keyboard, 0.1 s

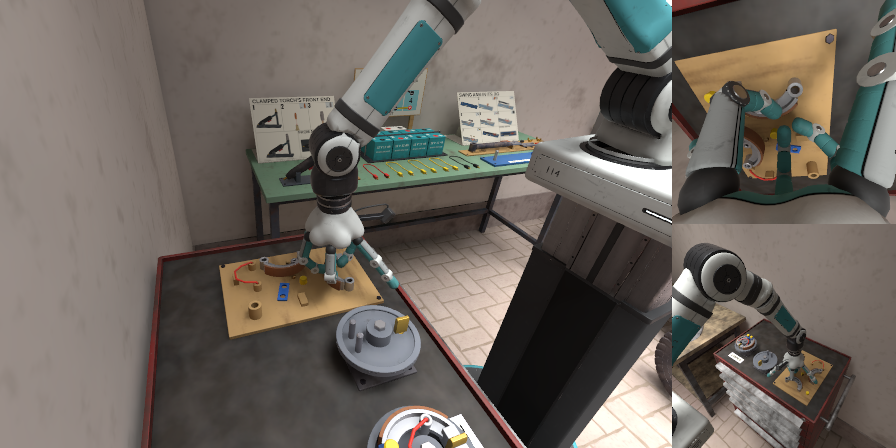R 19 438 538, 5 100 5, -68 7 -73, 20, tips 0 -18 132, 113 -37 129, 11 15 133, -10 15 133, -112 -36 129. Base. Camera 476, 3 52 85, 100 -5 0

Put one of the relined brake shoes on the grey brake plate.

> f3 x1
